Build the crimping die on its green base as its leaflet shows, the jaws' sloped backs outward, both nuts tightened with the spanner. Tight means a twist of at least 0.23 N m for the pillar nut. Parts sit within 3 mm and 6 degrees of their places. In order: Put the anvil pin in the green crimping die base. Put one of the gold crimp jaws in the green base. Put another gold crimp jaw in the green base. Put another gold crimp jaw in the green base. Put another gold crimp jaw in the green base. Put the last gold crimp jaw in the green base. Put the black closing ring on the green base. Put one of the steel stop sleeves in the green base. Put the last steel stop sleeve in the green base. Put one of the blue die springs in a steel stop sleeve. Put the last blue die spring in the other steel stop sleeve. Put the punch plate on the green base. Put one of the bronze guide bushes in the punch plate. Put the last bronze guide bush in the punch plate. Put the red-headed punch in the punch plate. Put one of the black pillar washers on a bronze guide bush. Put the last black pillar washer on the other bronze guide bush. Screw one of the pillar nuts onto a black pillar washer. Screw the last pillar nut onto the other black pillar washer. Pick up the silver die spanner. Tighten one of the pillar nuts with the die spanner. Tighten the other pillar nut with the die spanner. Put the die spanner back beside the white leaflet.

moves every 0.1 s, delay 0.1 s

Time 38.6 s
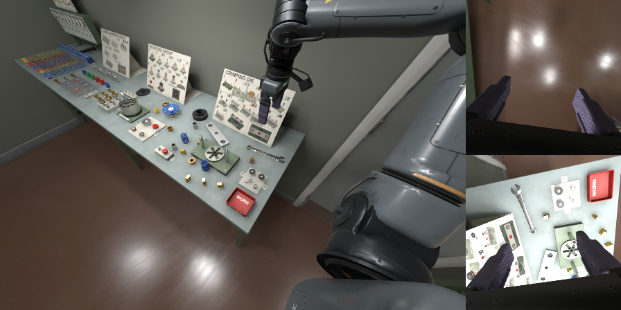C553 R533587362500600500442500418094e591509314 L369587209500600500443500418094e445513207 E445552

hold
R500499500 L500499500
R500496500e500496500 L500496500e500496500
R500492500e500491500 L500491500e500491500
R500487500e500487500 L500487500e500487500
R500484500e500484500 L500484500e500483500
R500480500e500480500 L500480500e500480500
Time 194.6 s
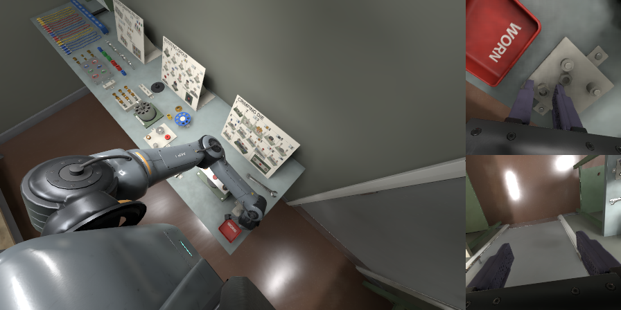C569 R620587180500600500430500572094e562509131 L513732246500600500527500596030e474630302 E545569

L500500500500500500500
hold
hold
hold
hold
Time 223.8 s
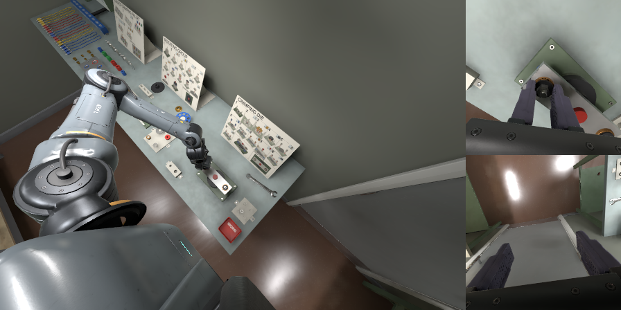C569 R620587180500600500430500572094e562509131 L459710313500600500599500485025e404594336 E545569

L501500500500446500500
L501500500500446500500e499502499
L500500500500447500500
L500500500500448500500
L499501500500455500500
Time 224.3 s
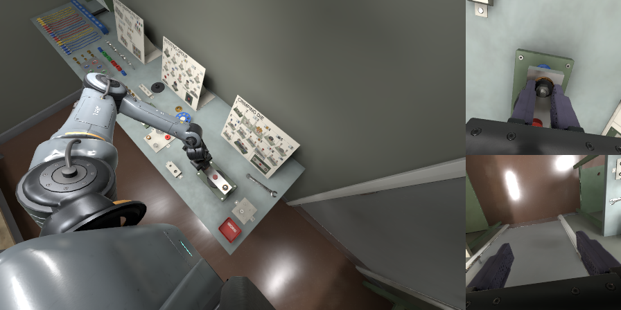C569 R620587180500600500430500572094e562509131 L460710313500600500565500576025e403596335 E545569

L500500500500466500488
L500500500500481500500
hold
hold
L500500500500503500500
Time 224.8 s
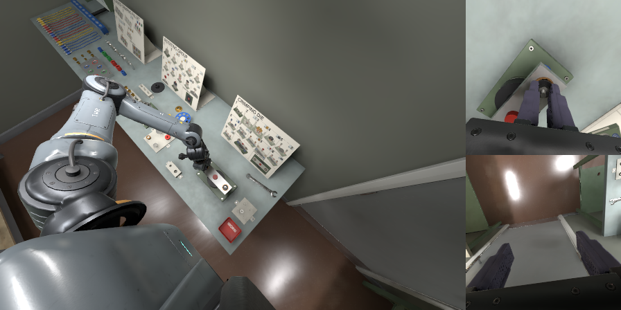C569 R620587180500600500430500572094e562509131 L460710313500600500527500596017e402597334 E545569

L500500500500515500500
L500500500500530500500e503496503
L500500500500544500500
L500500500500553500500
L500500500500557500500
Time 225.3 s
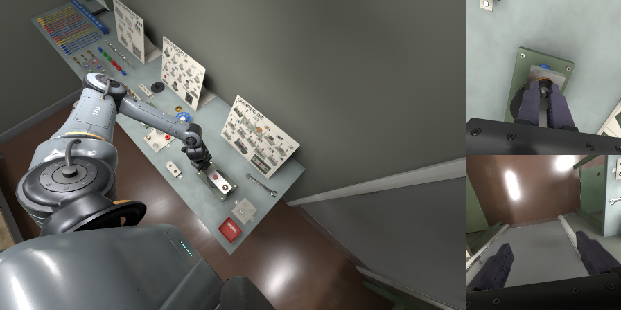C569 R620587180500600500430500572094e562509131 L460710313500600500572500569016e403596335 E545569

L500500500500558500500e505496503
L500500500500558500500
L500500500500559500500
L500500500500559500500
L500500500500558500500e506497502
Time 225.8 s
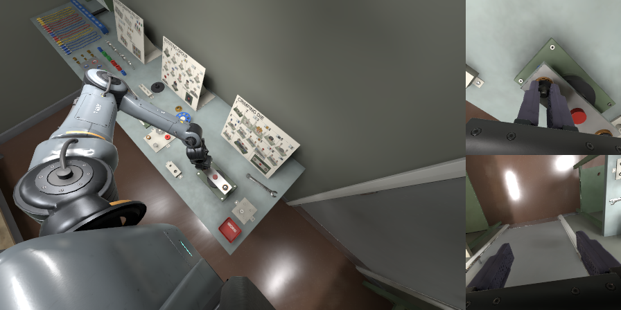C569 R620587180500600500430500572094e562509131 L460710313500600500594500466016e404594336 E545569

L500500500500558500500
L500500500500558500500
L500500500500558500500e506494504
L500500500500558500500
L500500500500558500500
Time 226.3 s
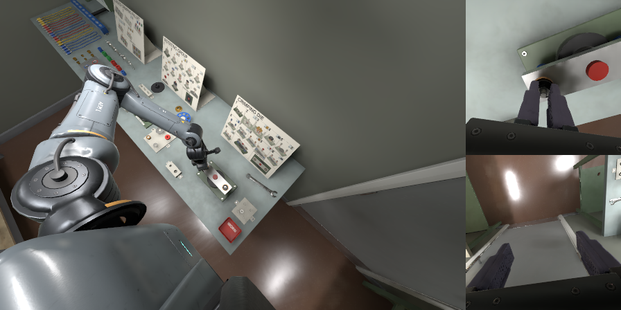C569 R620587180500600500430500572094e562509131 L460710313500600500511500401016e407592337 E545569

L500500500500558500500
L500500500500559500500
L500500500501557500500e508494504
L500500500501548500500
L500500500500538500500
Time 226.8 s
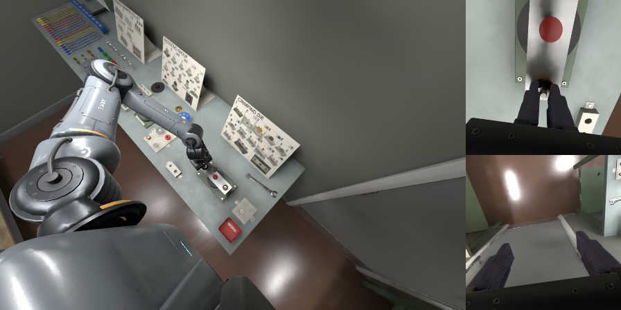C569 R620587180500600500430500572094e562509131 L460710313500600500418500443016e410589339 E545569

L500500500500521500500
L500500500500507500500
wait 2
L500500500500500500510
L500500500500500500509
hold
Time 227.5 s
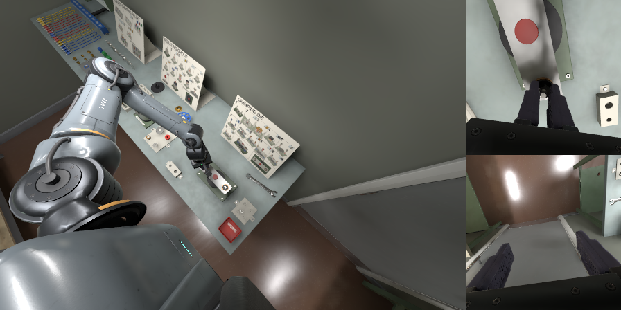C569 R620587180500600500430500572094e562509131 L460710313500600500406500467016e411588339 E545569

hold
hold
hold
L500499500
L500491500
L502483498500498500500
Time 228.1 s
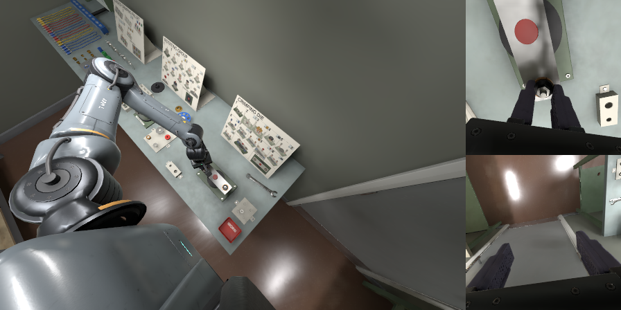C569 R620587180500600500430500572094e562509131 L460709313500600500406500467026e411588339 E545569

L512482487500487500500
L524486474500475500500
L533493465500468500500
L536499462500464501500
L536501461500462500503e555522499
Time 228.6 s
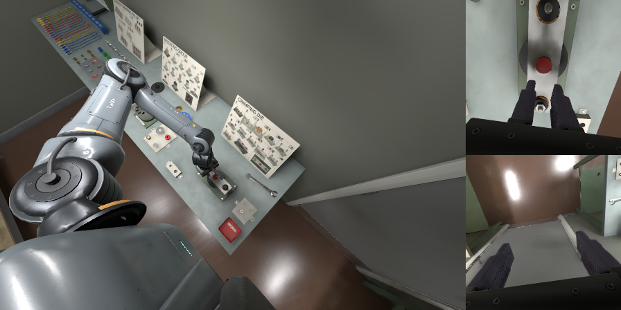C569 R620587180500600500430500572094e562509131 L471702301500600500425500433025e419590341 E545569

L536501461500461500500
L536501461500461500500
L537503460500462500500
L535509462500463500500
L534516464500464500500
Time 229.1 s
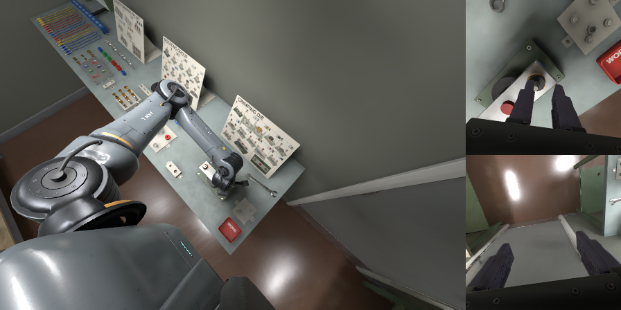C569 R620587180500600500430500572094e562509131 L490704279500600500488500401028e448603336 E545569

L532524466500466500500
L530529467500468499500
L528530469500470499500
L526529471500473500500
L519525480500480500500
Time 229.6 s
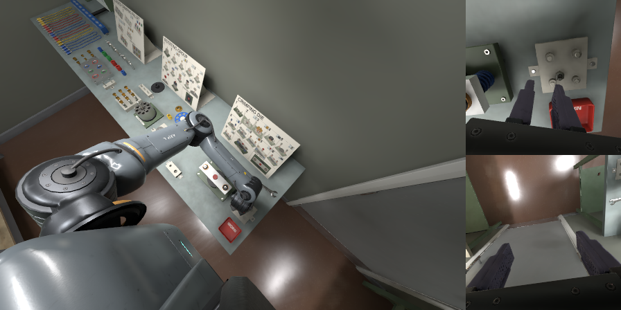C569 R620587180500600500430500572094e562509131 L507718260500600500548500412028e466620319 E545569

L510519489500489499500
L504510497500495499500
hold
hold
hold
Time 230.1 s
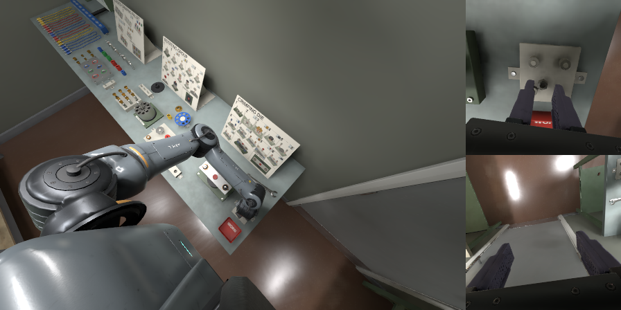C569 R620587180500600500430500572094e562509131 L511725256500600500561500421028e469627311 E545569

L500505500500500500497
L500511500500500500495
L499516499
L499518499
L500515500
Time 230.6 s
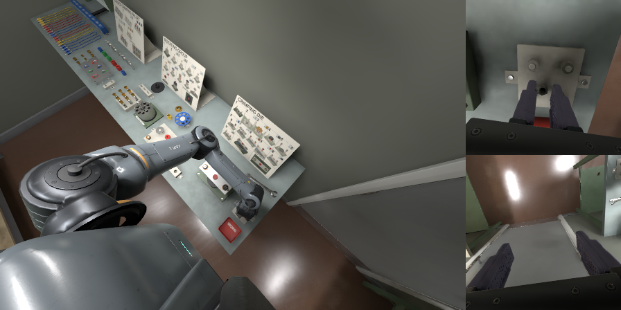C569 R620587180500600500430500572094e562509131 L511730256500600500561500421023e469628310 E545569

L501509501
L500505501
L499503500500500500489
hold
hold
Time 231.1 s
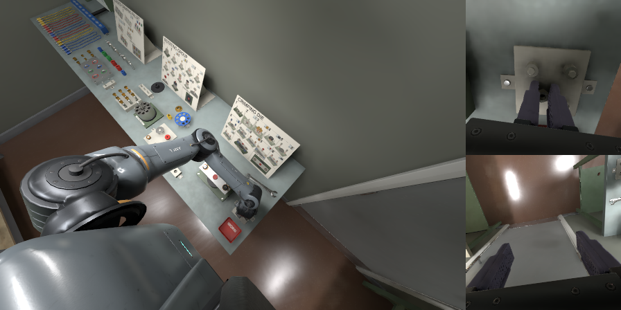C569 R620587180500600500430500572094e562509131 L511734256500600500561500421016e469629308 E545569

hold
L500499500
L500493500500499500500
L499484501500497500500
L494475508500486500500e492493513
L488470514500473500500
L483472519500465500500
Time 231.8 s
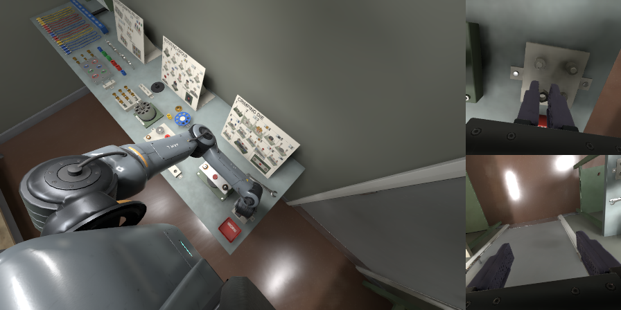C569 R620587180500600500430500572094e562509131 L509725258500600500572499431016e467628311 E545569

L481476520500461501500
L481478521500460501500e475493517
L481478521500459500500e482483521
L481478522500459500500e490474524
L481478522500460501500e490472523
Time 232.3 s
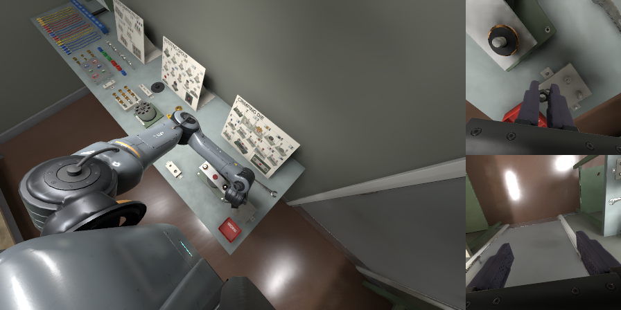C569 R620587180500600500430500572094e562509131 L499712269501600500600499499016e453623322 E545569

L482478521500460501500e488472522
L481478520500459500500e484474519
L481478521500459500500e482474518
L482480520500461500500e478478515
L486490516500469501500e479489509
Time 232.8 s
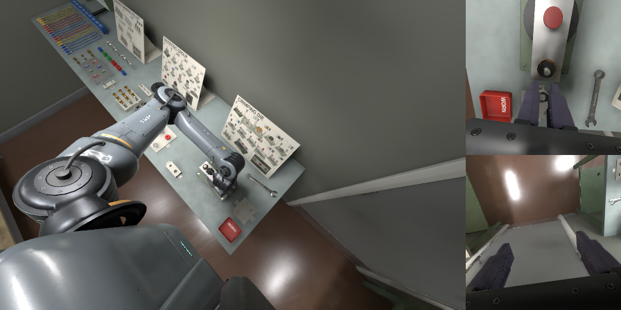C569 R620587180500600500430500572094e562509131 L489700281501600500573499569016e446608334 E545569

L490500510499479501500e483497503
L495503505500489500500
hold
hold
L501509500
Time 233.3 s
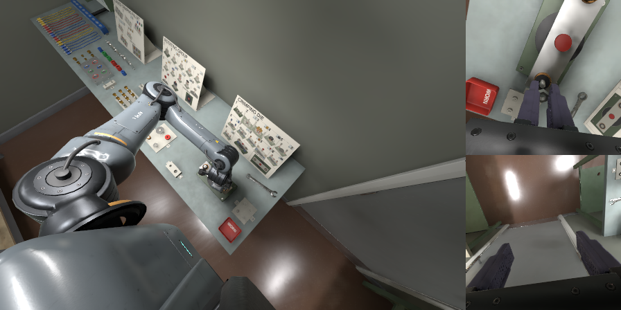C569 R620587180500600500430500572094e562509131 L485699285500600500551500586016e438605336 E545569

L501517500
L500517499
L500513500
L500510500
L500507500
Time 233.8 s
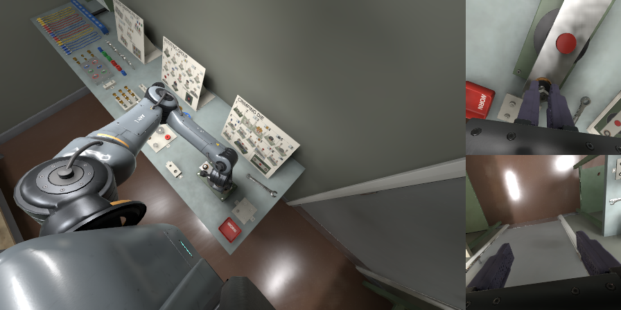C569 R620587180500600500430500572094e562509131 L486706285500600500551500586016e438609335 E545569

L501507500
L500506500
L501503500
L501503500
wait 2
L501503501500514500500
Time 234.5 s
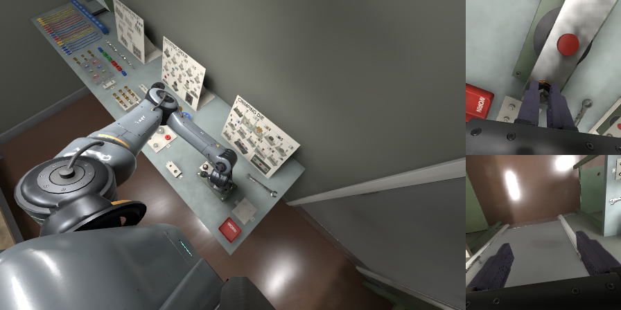C569 R620587180500600500430500572094e562509131 L486709285500600500552500586016e438610334 E545569

L502503501500531500500
L502503502500544500500e510492503
L503503502500554500500
L504503501500558500500
L504502500500558500500e515490503
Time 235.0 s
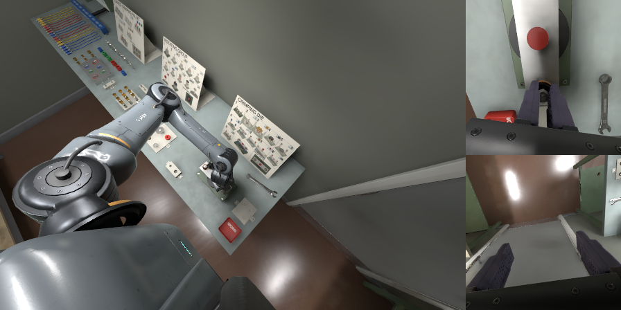C569 R620587180500600500430500572094e562509131 L487708286500600500592500539016e441606335 E545569

L503502499501559500500e517489502
L503502498500559500500
L503502497500559500500
L502502497500559500500e518489501
L501502496500559500500
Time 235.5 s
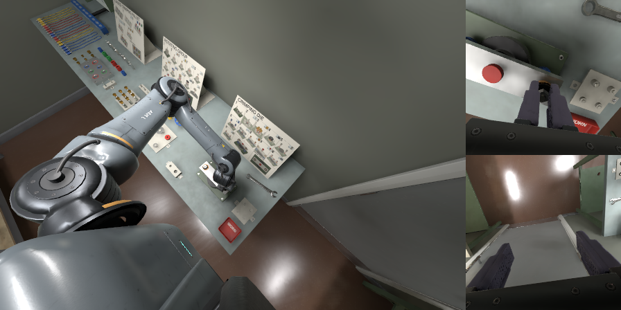C569 R620587180500600500430500572094e562509131 L489709286500600500576500435016e449601336 E545569

L500502496500559500500
L499502496500559500500e508496499
L498501496500559500500e504500498
L497501496500559500500e500502499
L496501497500559500500e502500499
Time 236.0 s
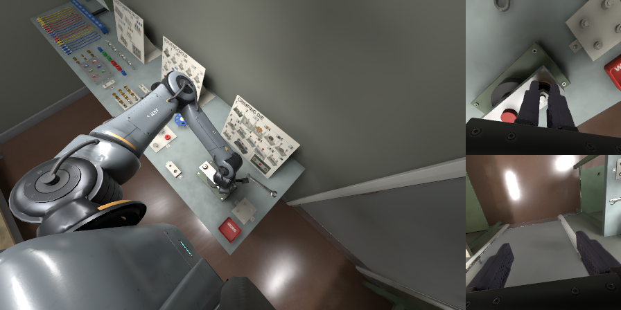C569 R620587180500600500430500572094e562509131 L489708283500600500475500403016e456597336 E545569

L496501498500559501500e501500500
L495501499501559501500e496504500
L495501500501558500500e499500500
L495501500500557501500e507493501
L496500501500549501500e511490500
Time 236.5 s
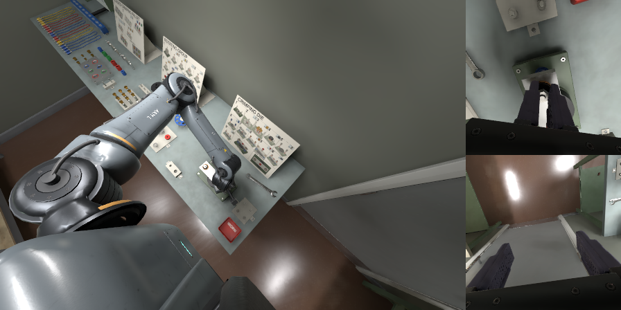C569 R620587180500600500430500572094e562509131 L488709282501600500402501479016e456597336 E545569

L497500502500537500500
L498500502500521500500
hold
hold
L499500501501500501500
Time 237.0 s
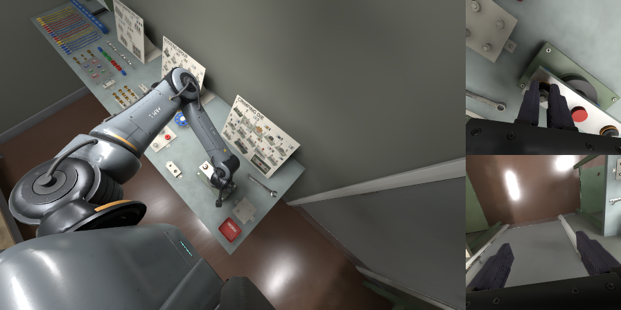C569 R620587180500600500430500572094e562509131 L487709282500600499407501536016e459593336 E545569

hold
hold
L500500501500500500510
L500500501500500500509
hold
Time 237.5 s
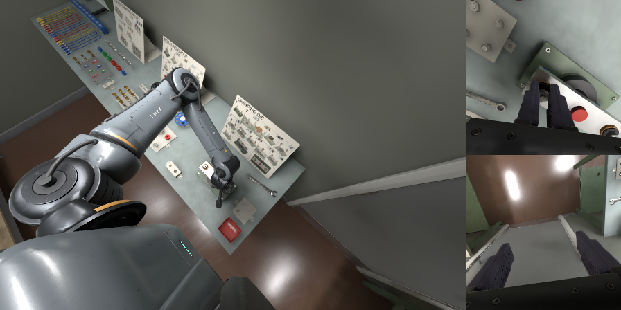C569 R620587180500600500430500572094e562509131 L486709282500600500407500536016e459593336 E545569

hold
L500500501
L501500503
L502499506500497500500
L502499505500485500500
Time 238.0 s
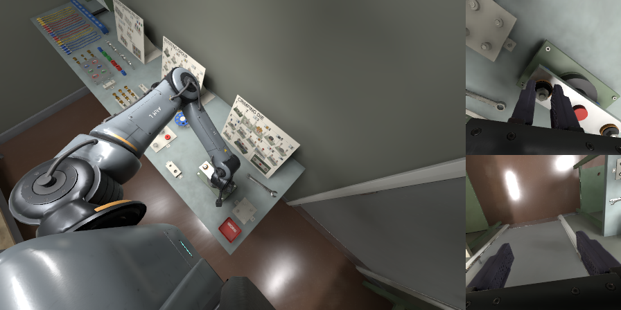C569 R620587180500600500430500572094e562509131 L487709283500600500407500536025e459593336 E545569

L501500502500471500500
L500500499500458500500
L499500499500449500500
L500500500500445500500
L500500501500444500500
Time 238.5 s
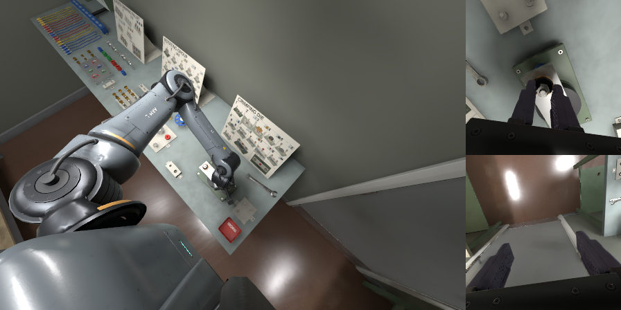C569 R620587180500600500430500572094e562509131 L487708284500600500403500476025e453597337 E545569

L500500500500444500500
L500501500500444500500e490510498
L500501500500444500500
L500500500500444500500
L500500499501443500500
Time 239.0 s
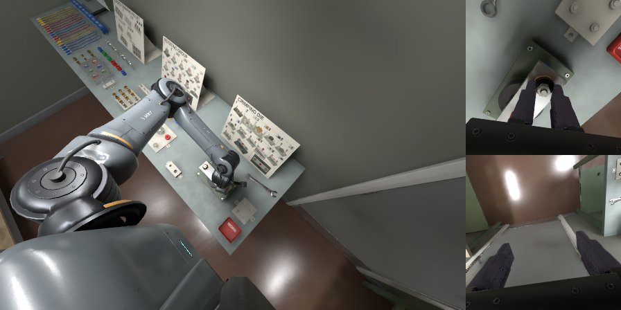C569 R620587180500600500430500572094e562509131 L487708284500600499475499403025e446603336 E545569

L500500500501444500500
L501500500500444500500
L500500500500444500500e491507498
L500500500500444500500
L500500500500444500500
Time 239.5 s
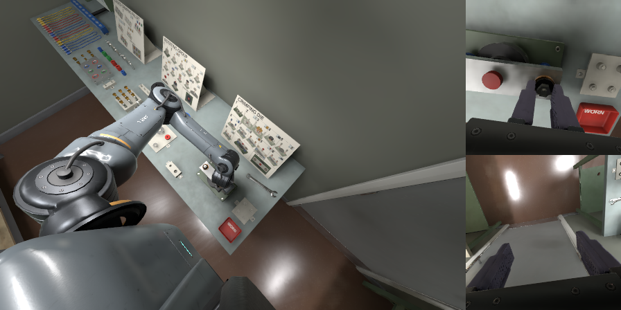C569 R620587180500600500430500572094e562509131 L487708284500600500573500432025e441609334 E545569

L499500500500444500500
L500500500501444500500
L500500500501444500500e495508496
L501500500500443500500
L500500501500444500500
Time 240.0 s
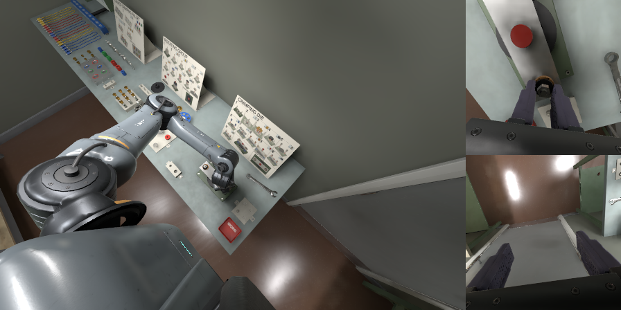C569 R620587180500600500430500572094e562509131 L487708284500600500595500532025e436614332 E545569

L500501500500444500500
L500500499500444500500e494507495
L500500499500445500500
L500500500500453500500e496504497
L500500500500464500488e502497503
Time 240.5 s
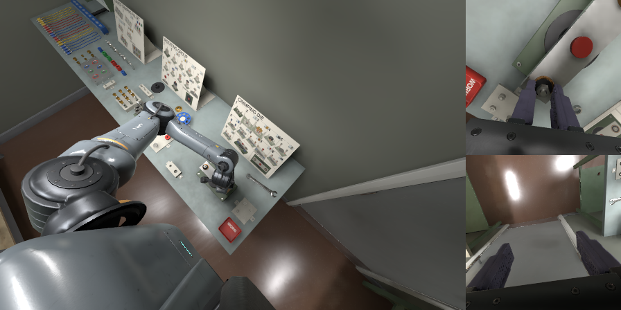C569 R620587180500600500430500572094e562509131 L487709284500600500518500598025e432619329 E545569

L501500501500480500500
L500500500
hold
L499500500500503500500
L499500500500514500500
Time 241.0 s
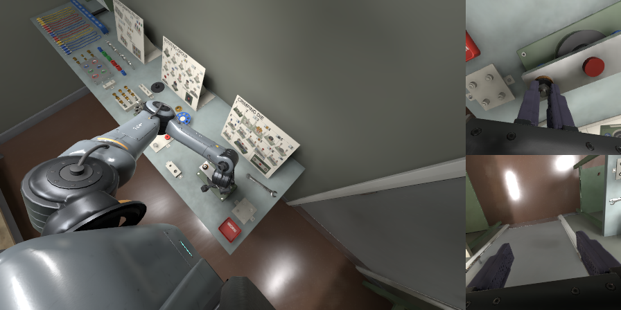C569 R620587180500600500430500572094e562509131 L487708284500600500484500599016e433618329 E545569

L499500500500529500500e505494504
L499500500500543500500
L499500500500552500500
L499500500500555500500
L499500500500556500500e509489506
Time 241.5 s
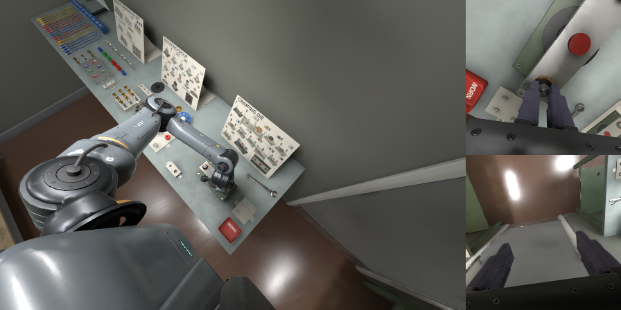C569 R620587180500600500430500572094e562509131 L487708284500600500544500590016e435615331 E545569

L499500500501556500500
L499500500501556500500
L499500500500556500500
L499500500500556501500
L499500500500556501500e511489505
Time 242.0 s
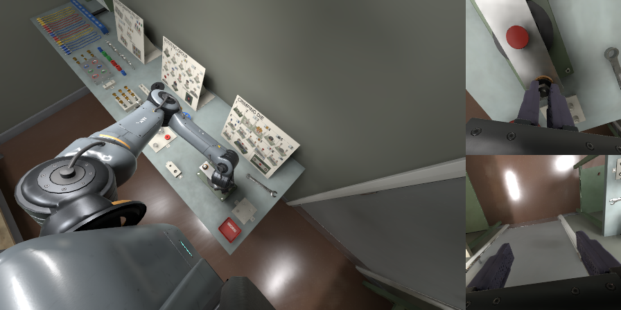C569 R620587180500600500430500572094e562509131 L487709284500600500600500505016e439610334 E545569

L499500500500556500500
L499500500500556500500
L499500500500556500500
L499500500500557500500e513488503
L499500500500557500500
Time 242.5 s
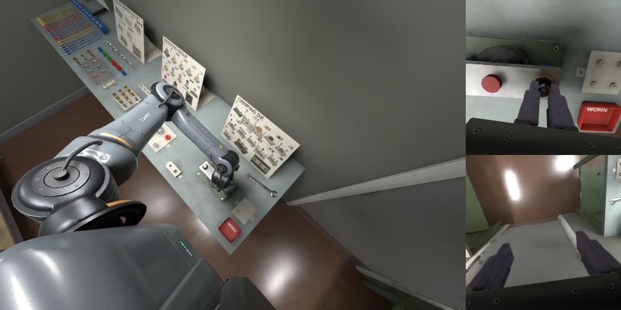C569 R620587180500600500430500572094e562509131 L487709284500600500552499415016e444605336 E545569

L499500500500556500500
L499500500501556500500
L499500500501556500500
L499500500500556501500e516487501
L499500500500556501500e509493500
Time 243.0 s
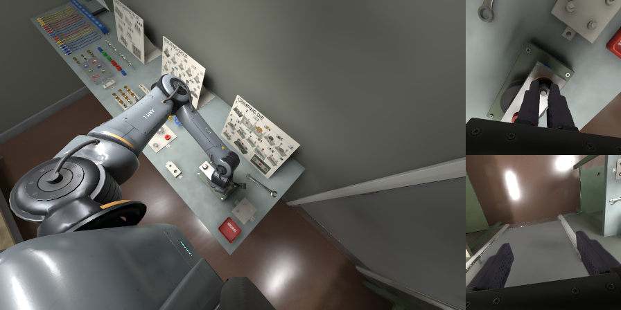C569 R620587180500600500430500572094e562509131 L487709284501600500450500414016e451599337 E545569

L499500500501556500500
L499500500500556500500
L499500500500555501500
L499500500500547501500
L499500500500536500500
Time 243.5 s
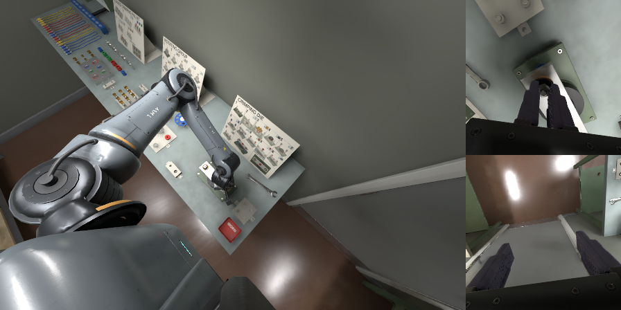C569 R620587180500600500430500572094e562509131 L487709284500600500400500502016e457594337 E545569

L499500500500520500500
hold
hold
L499500500501500500510
L499500500501500501509
